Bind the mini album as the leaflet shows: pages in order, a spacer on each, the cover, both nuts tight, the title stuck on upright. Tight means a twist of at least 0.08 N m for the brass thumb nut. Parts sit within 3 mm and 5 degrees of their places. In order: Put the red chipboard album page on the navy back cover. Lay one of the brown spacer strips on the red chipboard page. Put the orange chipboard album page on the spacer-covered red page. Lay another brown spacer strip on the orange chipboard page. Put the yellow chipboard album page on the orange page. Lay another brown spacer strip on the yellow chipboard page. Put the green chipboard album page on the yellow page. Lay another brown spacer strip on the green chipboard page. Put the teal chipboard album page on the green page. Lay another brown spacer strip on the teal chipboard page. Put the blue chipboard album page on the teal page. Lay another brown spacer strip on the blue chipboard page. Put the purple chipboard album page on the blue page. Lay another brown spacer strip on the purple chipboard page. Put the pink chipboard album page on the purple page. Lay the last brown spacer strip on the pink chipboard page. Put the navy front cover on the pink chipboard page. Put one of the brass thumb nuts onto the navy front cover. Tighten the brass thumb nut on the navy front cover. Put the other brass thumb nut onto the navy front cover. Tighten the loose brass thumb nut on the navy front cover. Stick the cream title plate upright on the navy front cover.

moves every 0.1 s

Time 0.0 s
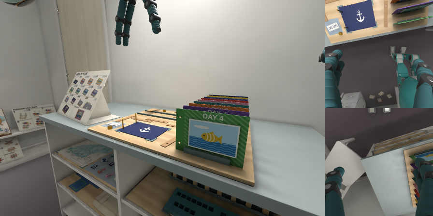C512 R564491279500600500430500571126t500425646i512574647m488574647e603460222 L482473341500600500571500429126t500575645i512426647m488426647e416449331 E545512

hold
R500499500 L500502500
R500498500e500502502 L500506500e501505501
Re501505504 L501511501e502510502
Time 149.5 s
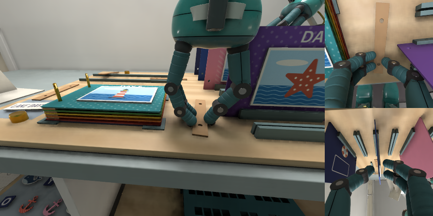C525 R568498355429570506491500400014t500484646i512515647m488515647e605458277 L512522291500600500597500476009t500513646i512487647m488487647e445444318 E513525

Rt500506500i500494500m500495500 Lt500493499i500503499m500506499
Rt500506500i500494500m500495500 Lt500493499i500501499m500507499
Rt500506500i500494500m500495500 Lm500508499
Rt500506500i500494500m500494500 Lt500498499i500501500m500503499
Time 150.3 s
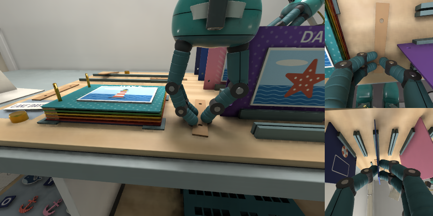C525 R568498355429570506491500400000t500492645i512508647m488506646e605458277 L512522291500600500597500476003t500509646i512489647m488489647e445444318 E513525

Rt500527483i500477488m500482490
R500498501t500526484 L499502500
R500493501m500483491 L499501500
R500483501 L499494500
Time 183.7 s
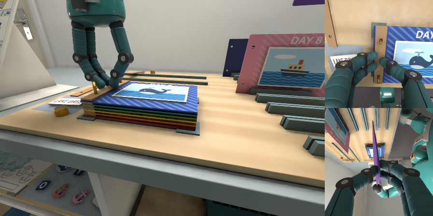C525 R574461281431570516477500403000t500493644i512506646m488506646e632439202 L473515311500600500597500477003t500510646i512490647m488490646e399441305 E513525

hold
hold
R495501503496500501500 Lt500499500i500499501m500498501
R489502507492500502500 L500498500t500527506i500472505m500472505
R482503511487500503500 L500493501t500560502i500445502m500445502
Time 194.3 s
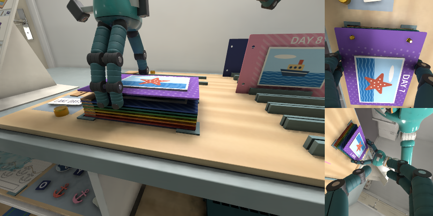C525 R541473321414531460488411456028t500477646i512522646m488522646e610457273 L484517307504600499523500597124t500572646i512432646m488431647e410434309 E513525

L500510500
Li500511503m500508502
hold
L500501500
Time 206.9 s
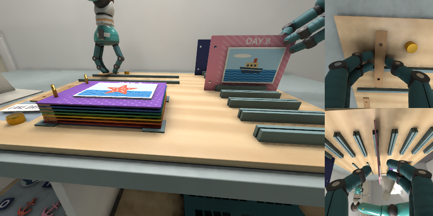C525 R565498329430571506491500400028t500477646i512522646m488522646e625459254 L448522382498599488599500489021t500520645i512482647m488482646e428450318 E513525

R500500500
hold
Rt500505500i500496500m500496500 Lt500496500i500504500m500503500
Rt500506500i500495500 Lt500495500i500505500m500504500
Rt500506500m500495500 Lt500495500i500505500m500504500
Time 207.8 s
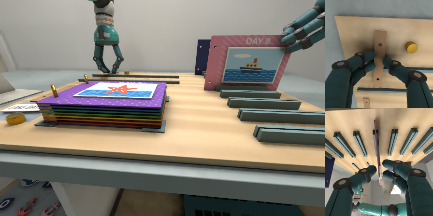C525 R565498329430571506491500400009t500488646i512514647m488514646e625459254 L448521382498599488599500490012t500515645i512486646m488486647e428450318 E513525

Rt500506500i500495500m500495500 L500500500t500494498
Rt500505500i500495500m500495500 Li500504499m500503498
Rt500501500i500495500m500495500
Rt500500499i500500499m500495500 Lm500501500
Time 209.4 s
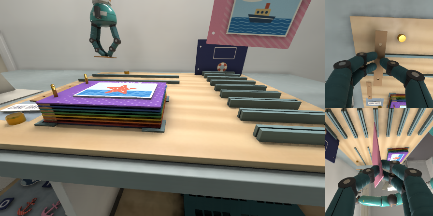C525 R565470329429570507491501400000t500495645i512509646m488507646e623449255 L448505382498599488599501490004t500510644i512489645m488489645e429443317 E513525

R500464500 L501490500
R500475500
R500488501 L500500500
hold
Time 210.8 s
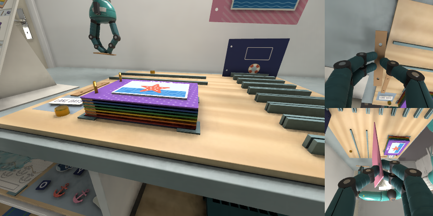C525 R565461329429570506491500400000t500495645i512509646m488507646e621445257 L448504382498599488599500490004t500510644i512489645m488489645e429442317 E513525

hold
hold
hold
Rt500525484m500480489
hold
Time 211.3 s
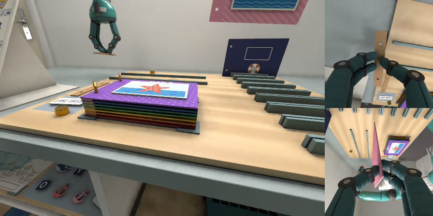C525 R565461329429570507491501400000t500495645i512509646m488507646e621445257 L448504382498599488599501489004t500510644i512489646m488489645e429442317 E513525

hold
L503500491
L506500481501501500500
L509499470502502499500
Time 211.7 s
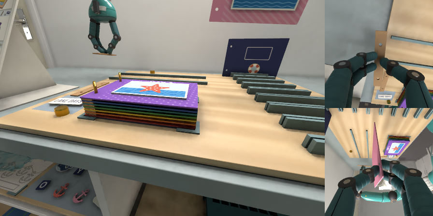C525 R565461329429570507491501400000t500495645i512509646m488507646e621445257 L450504377498599489599501488004t500510644i512489646m488489645e424438315 E513525

L512499462502502499500
L515499457502502499500
L516500454501503499500
L516500453501503499500e478484482
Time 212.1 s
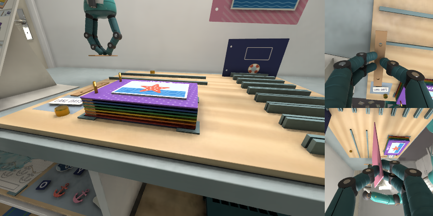C525 R565461329429570507491501400000t500495645i512509646m488507646e621445257 L456503358499600493599500485004t500510644i512489646m488489645e410430307 E513525

L516500452502503499500e478491484
L516499452502502499500e479497487
L515499452501502500500
L516499452501503500500
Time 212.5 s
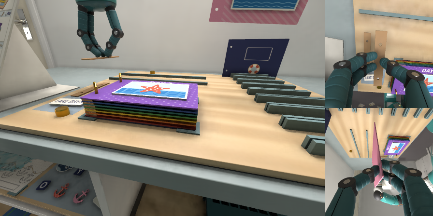C525 R565461329429570507491501400000t500495645i512509646m488507646e621445257 L463503337499600497598501481004t500510644i512489646m488489645e402427300 E513525

L516500452501503499500e489500492
L514500455502503499500e491502494
L513501459502502499500e496499496
L510503471
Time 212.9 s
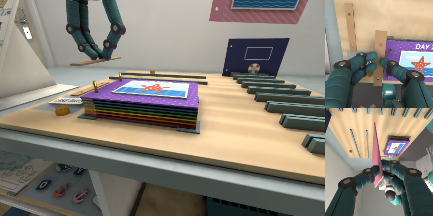C525 R565461329429570507491501400000t500495645i512509646m488507646e621445257 L468503319500600501598500478004t500510644i512489646m488489645e398426298 E513525

L505506485500501500500
L502507494
L500506499
L500503500499500500500
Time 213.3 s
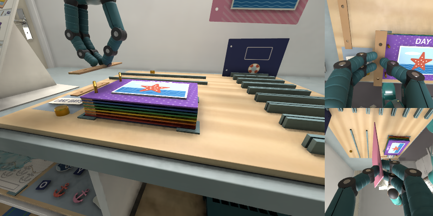C525 R565461329429570507491501400000t500495645i512509646m488507646e621445257 L469506317500600500597500477004t500510644i512489646m488489645e399426298 E513525

L500501500
hold
hold
L505501497
L509503493500499500500
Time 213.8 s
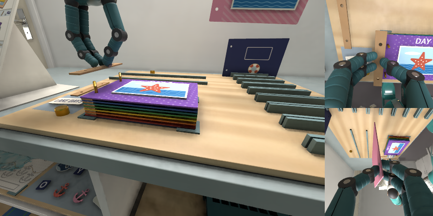C525 R565461329429570507491501400000t500495645i512509646m488507646e621445257 L470506316500600500597500477004t500510644i512489646m488489645e400426299 E513525

L510503492
L508503494
L505503497
L502503499
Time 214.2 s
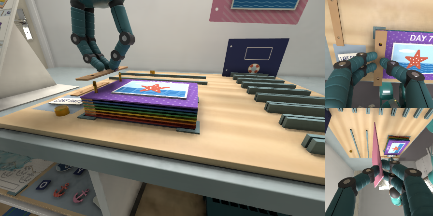C525 R565461329429570507491501400000t500495645i512509646m488507646e621445257 L473508313500600500598500478004t500510644i512489646m488489645e403426300 E513525

L500504500
L500506500
Rt500525485m500479488 L500508500
L500509500
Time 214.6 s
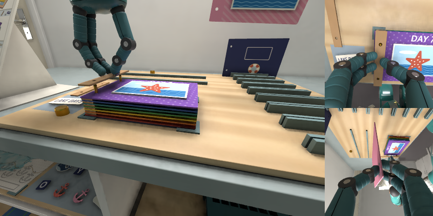C525 R565461329429570507491501400000t500495645i512509646m488507646e621445257 L473510313500600500598500478004t500510644i512489646m488489645e403427301 E513525

hold
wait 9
L500500500
L500500499
L500500500
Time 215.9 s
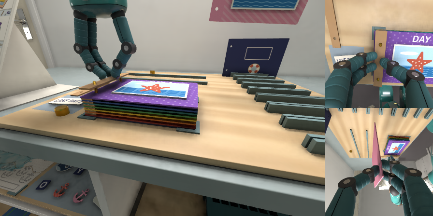C525 R565461329429570507491501400000t500495645i512509646m488507646e621445257 L473511313500600500598500478004t500510644i512489645m488489645e403427302 E513525

hold
L500500501
hold
L499501501
L499501500
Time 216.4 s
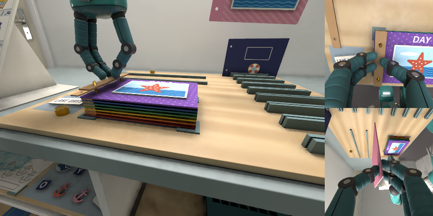C525 R565461329429570507491501400000t500495645i512509646m488507646e621445257 L473511314500600500598500478004t500510644i512489645m488489645e403427302 E513525

L499500499
L500500499
hold
L501500499
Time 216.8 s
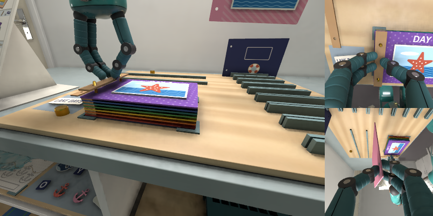C525 R565461329429570507491501400000t500495645i512509646m488507646e621445257 L473511313500600500598500478004t500510644i512489645m488489645e403427302 E513525

hold
L500501500
hold
hold
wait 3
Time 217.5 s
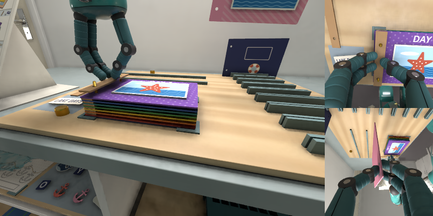C525 R565461329429570507491501400000t500495645i512509646m488507646e621445257 L473512313500600500598500478004t500510644i512489645m488489645e403427302 E513525

L500503500
L500506500e503499501
L500505500
hold
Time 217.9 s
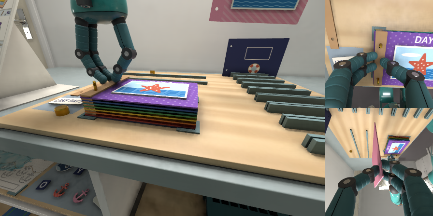C525 R565461329429570507491501400000t500495645i512509646m488507646e621445257 L473513313500600500598500478004t500510644i512489645m488489645e404427302 E513525

hold
R497501498496501501500 Li500501500
R493502496492502502500 L500499500t500516506i500484505m500484505
R490503493487503502500 L500493500t500546507i500454505m500453505
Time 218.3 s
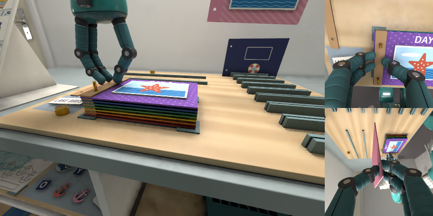C525 R563462328428569502489492401000t500495645i512509646m488507646e621445257 L473513313500600500598500478022t500519648i512481649m488480649e404427302 E513525

R487504491483503503500 L500485500t500561499i500443500m500440499
R486504490482504504500 L501471500500498500500t500551493i500454495m500450493
R485505490482504504500 L501458500500497500500t500531491i500468491m500470491
R486505490481504503500 L502450499499493499500e491493490
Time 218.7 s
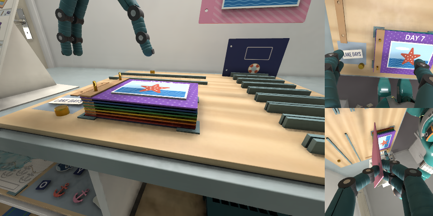C525 R557463323424564488485465407000t500495645i512509646m488507646e619446260 L474498313500600500598500481126t500578644i512424645m488423644e402424299 E513525

R486505490481503503500 L503449498499489498500t500507497e492498493
R485504490482503504500 L503449498499488498500t500504498e495499496
R485505490482504504500 L503449498499487498500e498497497
R486505490481504504500 L503454498499486498500t500500499e501496498
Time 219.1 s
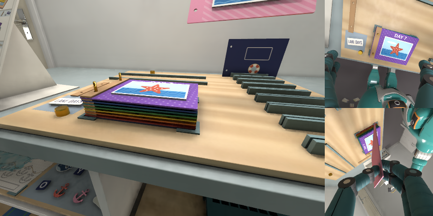C525 R551466318420555476483440422000t500495645i512509646m488507646e618448263 L475476312504600500600496501126t500584641i512419643m488419643e399423296 E513525

R484506491481504504500 L503462498499486498500e503496499
R479508493482503504500 L503477498499485498500t500499500
R475510496482501505500 L503491498499483497500
R473511498481501505500 L502498499499482497500e497505501
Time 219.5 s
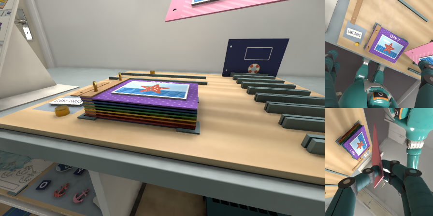C525 R541469316416541465485420442000t500495645i512509646m488507646e616452266 L477468311508600500597492525126t500582641i512419643m488419643e399421295 E513525

R471511498481501505500 L502500499499482497500
R471511498482501505500 L502501499499482497500
R471511498482501505500 L503500498499482497500
R471511497482501505500 L503500498499482497500
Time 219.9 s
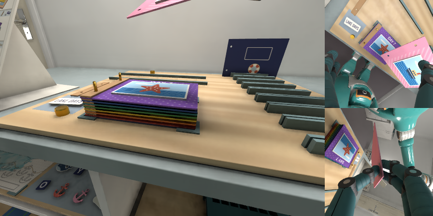C525 R528473315413524457491406467000t500495645i512509646m488507646e611459272 L478468311512599501586489550126t500582641i512419643m488419643e398423295 E513525

R471512498482501505500 L502500499499482497500
R471512498482501505500e488516511 L502500499499483497500
R472511498482501505500 L502500499499483497500e496504500
R477509498485501505500 L502500498499482497500
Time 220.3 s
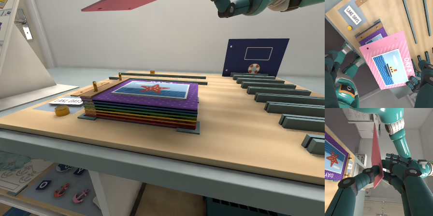C525 R516478314411505454498400493000t500495645i512509646m488507646e606466277 L479468310516599504569486571126t500582641i512419643m488419643e396423294 E513525

R483507498489501503500 L502502498499482497500
R491503499 L504504498499482497500
L504506497499482497500
R500500500 L505509497500482496500
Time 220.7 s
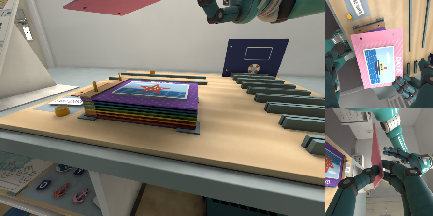C525 R513479314411500454500400500000t500495645i512509646m488507646e604469278 L480470309519598508546484587126t500582641i512419643m488419643e395424294 E513525

L505511497500483497500
L504509497499487498500
Rt500524486m500478487 L503506498499491498500
L501503499500495499500
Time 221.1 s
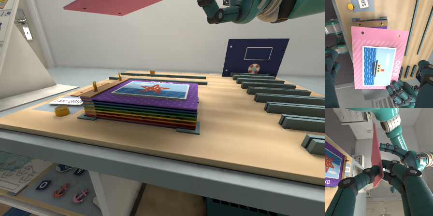C525 R513479313411500454500400500000t500495645i512509646m488507646e604469278 L482473308521597511530483594126t500582641i512419643m488419643e395424294 E513525

L500501500
hold
hold
L502507502498502500500
L504515503496504500500
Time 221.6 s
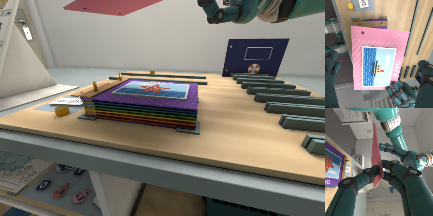C525 R513479313411501454500400500000t500495645i512509646m488507646e604469278 L482474309521597510530484594126t500582641i512419643m488419643e395425294 E513525

L506523504495504500500
L507527504495504500500e507506509
L506523502497503500500
L504514501
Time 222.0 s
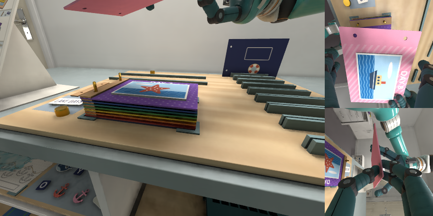C525 R513479313411501454500400500000t500495645i512509646m488507646e604469278 L485485310521598502535490593126t500582641i512419643m488419643e398427298 E513525

L501507500
hold
hold
hold
Lt500495503i500506503m500504503
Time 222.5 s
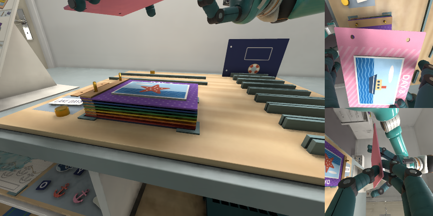C525 R513479313411501454500400500000t500495645i512509646m488507646e604469278 L485486310521598502535490593126t500582641i512419643m488419643e398428298 E513525

hold
Lt500495503i500506503m500506503
Lt500497502i500505502m500508502
Lt500497501i500505501m500507501
